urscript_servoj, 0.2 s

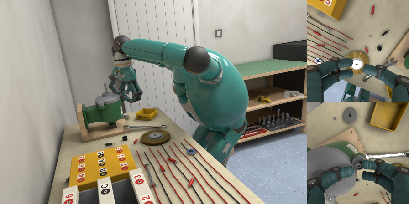R joints 134 43 -78 93 105 -92 -77, 491 10 991, 10 0 -99, -92 39 -9, 13, tips 0 -16 130, 12 14 130, -12 14 130. L joints 123 83 -71 102 -71 103 -16, 489 277 1019, 0 0 -100, 42 -91 0, 17, tips 0 18 130, 12 -17 131, -12 -16 131. Torso joints 377. Base. Camera 631 1170 1282, -25 -92 -29, -95 29 -12
servoj([2.3372, 0.7437, -1.3684, 1.6153, 1.8304, -1.6052, -1.3518]) # right
rq_move(229) # right
set_thumb([0.000, -0.016, 0.130]) # right
set_index([0.012, 0.014, 0.130]) # right
set_middle([-0.012, 0.014, 0.130]) # right
servoj([2.1417, 1.4529, -1.2308, 1.7791, -1.2350, 1.7958, -0.2712]) # left
rq_move(220) # left
set_thumb([0.000, 0.018, 0.130]) # left
set_index([0.012, -0.017, 0.131]) # left
set_middle([-0.012, -0.016, 0.131]) # left
set_torso([0.377])
set_base([0.000, 0.000, 0.0000])

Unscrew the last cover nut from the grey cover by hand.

servoj([2.3500, 0.7513, -1.3990, 1.6220, 1.8394, -1.5790, -0.9366]) # right
set_middle([-0.012, 0.014, 0.131]) # right
rq_move(221) # left
